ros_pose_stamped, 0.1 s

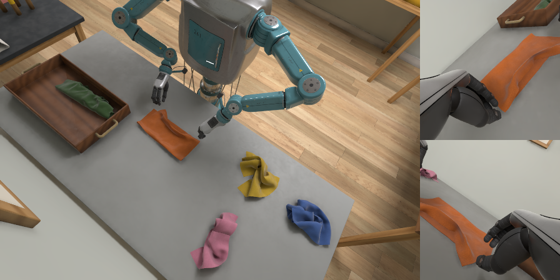R 406 -43 859, 39 28 -88, 89 11 44, 28, tips 15 26 124, 21 68 125, 4 68 125. L 417 241 879, -9 -14 -99, -96 26 5, 6, tips 15 -36 125, 21 -57 125, 4 -57 125. Base. Camera 895 493 1792, -44 -20 -87, -59 79 12
right_pose: {position: {x: 0.4058, y: -0.0426, z: 0.8591}, orientation: {x: 0.622, y: 0.742, z: 0.240, w: 0.064}}
right_gripper: {position: 0.0276}
right_thumb: {thumb_x: 0.0150, thumb_y: 0.0257, thumb_z: 0.1242}
right_index: {index_x: 0.0211, index_y: 0.0684, index_z: 0.1254}
right_middle: {middle_x: 0.0038, middle_y: 0.0682, middle_z: 0.1252}
left_pose: {position: {x: 0.4170, y: 0.2406, z: 0.8787}, orientation: {x: 0.606, y: -0.791, z: 0.027, w: 0.077}}
left_gripper: {position: 0.0061}
left_thumb: {thumb_x: 0.0149, thumb_y: -0.0362, thumb_z: 0.1247}
left_index: {index_x: 0.0207, index_y: -0.0574, index_z: 0.1253}
left_middle: {middle_x: 0.0042, middle_y: -0.0574, middle_z: 0.1251}
base: {forward: 0.0000, left: 0.0000, turn_left: 0.000}

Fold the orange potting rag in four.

right_pose: {position: {x: 0.4091, y: -0.0360, z: 0.8578}, orientation: {x: 0.632, y: 0.755, z: 0.168, w: 0.058}}
right_gripper: {position: 0.0278}
right_thumb: {thumb_x: 0.0151, thumb_y: 0.0255, thumb_z: 0.1243}
right_index: {index_x: 0.0211, index_y: 0.0685, index_z: 0.1254}
right_middle: {middle_x: 0.0038, middle_y: 0.0682, middle_z: 0.1251}
left_pose: {position: {x: 0.4243, y: 0.2335, z: 0.8709}, orientation: {x: 0.605, y: -0.793, z: 0.032, w: 0.070}}
left_gripper: {position: 0.0056}
left_thumb: {thumb_x: 0.0150, thumb_y: -0.0362, thumb_z: 0.1248}
left_index: {index_x: 0.0207, index_y: -0.0575, index_z: 0.1253}
left_middle: {middle_x: 0.0042, middle_y: -0.0572, middle_z: 0.1251}
base: {forward: -0.0001, left: 0.0002, turn_left: 0.000}
